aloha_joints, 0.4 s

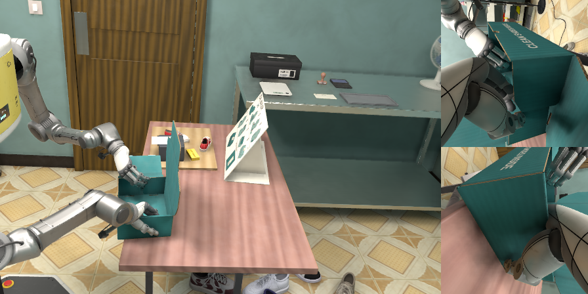R joints 19 39 -47 109 42 -38 -59, 589 -116 27, 66 8 -75, -11 99 0, 7, tips 17 39 132, 24 60 133, 6 65 134, -11 62 131. L joints -1 27 -35 124 20 -45 -61, 526 118 71, 78 2 -63, -2 100 0, 11, tips 17 -38 132, 24 -66 135, 8 -64 134, -10 -63 130. Torso joints 809. Base. Camera 666 -1244 922, 9 89 -45, 99 -6 8
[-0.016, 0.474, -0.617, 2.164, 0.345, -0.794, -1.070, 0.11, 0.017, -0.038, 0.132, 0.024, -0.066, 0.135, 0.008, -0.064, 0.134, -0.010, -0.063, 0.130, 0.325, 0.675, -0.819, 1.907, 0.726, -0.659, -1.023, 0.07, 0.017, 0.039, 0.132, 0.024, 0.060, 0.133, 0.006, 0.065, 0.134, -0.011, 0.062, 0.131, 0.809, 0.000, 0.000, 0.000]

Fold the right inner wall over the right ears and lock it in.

[0.018, 0.573, -0.487, 2.334, 0.467, -1.026, -0.914, 0.29, 0.015, -0.027, 0.134, 0.024, -0.074, 0.135, 0.007, -0.073, 0.135, -0.012, -0.074, 0.131, 0.316, 0.666, -0.826, 1.880, 0.721, -0.635, -1.043, 0.00, 0.017, 0.047, 0.130, 0.024, 0.058, 0.132, 0.007, 0.065, 0.134, -0.012, 0.061, 0.130, 0.808, 0.000, 0.000, 0.000]
